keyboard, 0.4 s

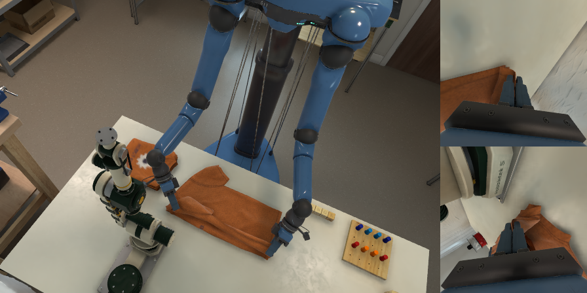R -69 1271 505, 37 70 -61, -22 71 67, 6. L 317 1277 330, -46 69 -57, -18 -69 -70, 7. Base. Camera 2103, 8 84 54, 100 -9 0

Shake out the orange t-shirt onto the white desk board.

R> a8 f13 s21 k1 q1 j2 x6 L> a6 f10 s16 k1 l1
